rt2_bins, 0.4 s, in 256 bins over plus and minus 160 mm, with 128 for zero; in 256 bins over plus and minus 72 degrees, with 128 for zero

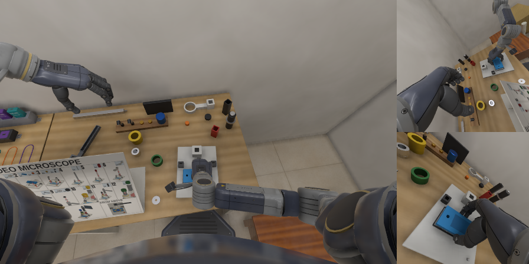R 307 6 47, 0 1 -100, 100 3 0, 51, tips 15 13 124, 24 79 125, 6 79 125, -10 43 56, -22 42 51. L 401 292 391, 0 0 -100, -36 93 0, 69, tips 15 -5 125, 21 -89 126, 4 -89 125, -12 -90 122, -27 -89 109. Base. Head 0 60. Camera 99 2 773, 49 0 -87, 0 -100 0

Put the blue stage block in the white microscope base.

0 130 127 125 124 124 128 160 128 128 128 128 128 128 128 128 128 128 128 128 128 128 128 128 128 128 128 128 128 69 128 128 128 128 128 128 128 128 128 128 128 128 128 128 128 128 128 128 128 128
